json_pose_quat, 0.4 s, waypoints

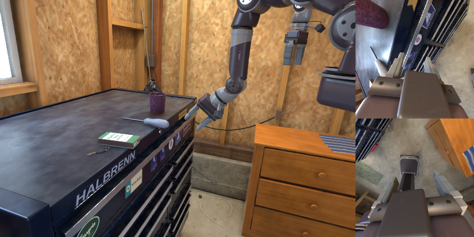R 436 -80 1241, -1 0 -100, 25 -97 0, 94. L 492 354 1000, 54 40 -74, -37 -67 -64, 56. Camera -253 790 1285, 86 -42 -31, -43 -90 4
{"right": {"position": [0.436, -0.080, 1.241], "rotation": [0.001, -0.992, -0.128, 0.003], "gripper": 0.094}, "left": {"position": [0.492, 0.354, 1.000], "rotation": [0.293, -0.890, 0.277, -0.212], "gripper": 0.056}}

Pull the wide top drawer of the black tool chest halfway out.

{"right": {"position": [0.437, -0.081, 1.241], "rotation": [0.000, -0.991, -0.133, -0.001]}, "left": {"position": [0.526, 0.341, 0.953], "rotation": [0.498, -0.774, 0.328, -0.213], "gripper": 0.053}}
